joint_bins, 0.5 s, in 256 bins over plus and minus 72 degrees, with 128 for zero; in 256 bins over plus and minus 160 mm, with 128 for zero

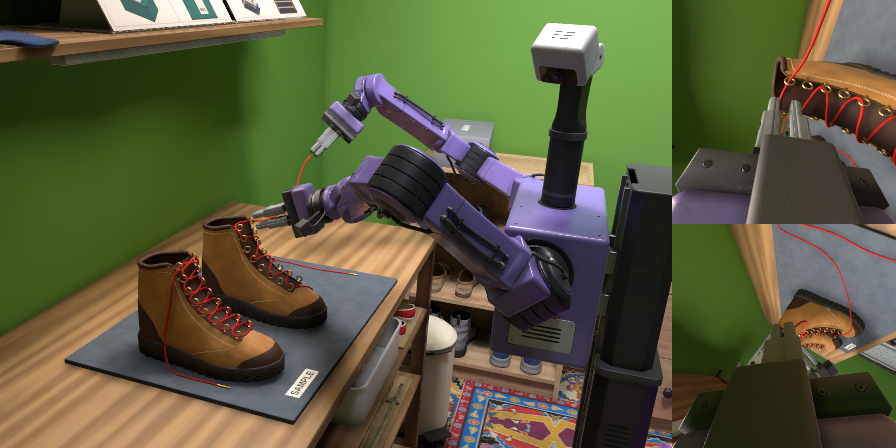R joints 93 54 120 82 -47 -91 130, 621 -235 288, 47 60 -65, -77 -9 -63, 3. L joints 139 29 50 116 -117 -68 35, 612 94 216, 94 -2 -34, -34 1 -94, 12. Torso joints 602. Base. Camera 58 1267 671, 30 -89 -34, -94 -33 4

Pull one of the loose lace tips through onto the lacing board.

127 127 129 129 126 128 129 0 130 126 129 121 144 135 110 33 128 128 128 128
